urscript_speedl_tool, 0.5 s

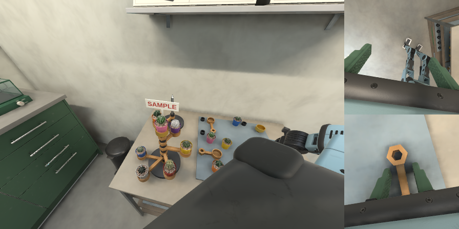R 520 564 361, 13 91 40, 95 0 -32, 41. L -471 169 -78, 0 100 0, 68 0 73, 110. Base. Head -32 40. Camera 589, 0 64 77, 100 0 0

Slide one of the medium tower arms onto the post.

speedl(in_tool([-0.001, 0.001, 0.000, 0.00, 0.00, 0.00]), a=5) # right
rq_move(253) # right
speedl(in_tool([0.000, 0.000, 0.000, 0.00, 0.00, 0.00]), a=5) # left
rq_move(0) # left
set_base([0.000, 0.000, 0.000])
set_head([0.00, 0.00])
